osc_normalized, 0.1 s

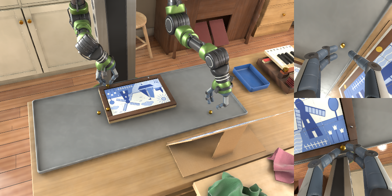R 367 -171 833, 0 0 -100, -18 -98 0, 13, tips 0 -16 146, 12 15 146, -12 15 146. L 666 266 839, -5 -2 -100, 94 33 -5, 26, tips 0 22 146, 12 -21 147, -12 -21 146. Base. Camera 1275 -333 1704, -63 26 -73, 35 94 4

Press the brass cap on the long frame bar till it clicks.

[0.000, 0.001, -0.008, 0.000, 0.000, 0.000, 0.94, 0.000, 0.009, 0.000, 0.000, -0.008, 0.000, 0.000, -0.008, 0.000, 0.000, 0.000, 0.000, 0.000, 0.000, 0.000, 0.59, 0.000, 0.000, 0.000, 0.000, 0.000, 0.000, 0.000, 0.000, 0.000, 0.000, 0.000, 0.000]
